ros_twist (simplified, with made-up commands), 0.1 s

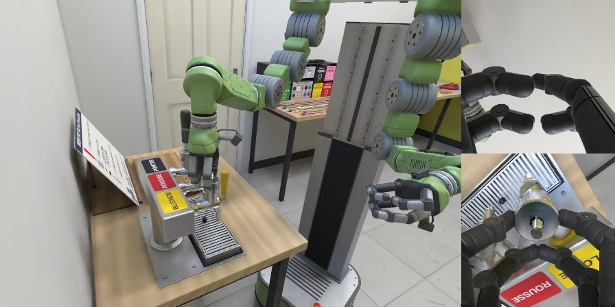R 650 -85 245, 0 0 -100, 80 60 0, 34, tips 18 -26 146, 18 24 146, -18 5 142, -18 -5 142. L 522 282 293, 92 -36 -16, 40 85 35, 0, tips 0 0 147, 18 -11 108, -18 -11 108, -18 11 108. Base. Camera 1010 352 605, -64 -62 -45, -71 70 4

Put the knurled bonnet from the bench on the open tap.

right_twist: {linear: {x: -0.040, y: -0.020, z: -0.001}, angular: {x: -0.08, y: 0.00, z: -2.15}}
right_gripper: {position: 0.019}
right_thumb: {thumb_x: 0.000, thumb_y: -0.062, thumb_z: 0.048}
right_index: {index_x: 0.000, index_y: 0.085, index_z: 0.081}
right_middle: {middle_x: 0.000, middle_y: 0.060, middle_z: 0.060}
right_ring: {ring_x: 0.000, ring_y: -0.058, ring_z: 0.060}
left_twist: {linear: {x: 0.000, y: 0.000, z: 0.000}, angular: {x: 0.00, y: 0.00, z: 0.00}}
left_gripper: {position: 0.000}
left_thumb: {thumb_x: 0.000, thumb_y: 0.000, thumb_z: 0.000}
left_index: {index_x: 0.000, index_y: 0.000, index_z: 0.000}
left_middle: {middle_x: 0.000, middle_y: 0.000, middle_z: 0.000}
left_ring: {ring_x: 0.000, ring_y: 0.000, ring_z: 0.000}
cmd_vel: {linear: {x: 0.000, y: 0.000}, angular: {z: 0.00}}
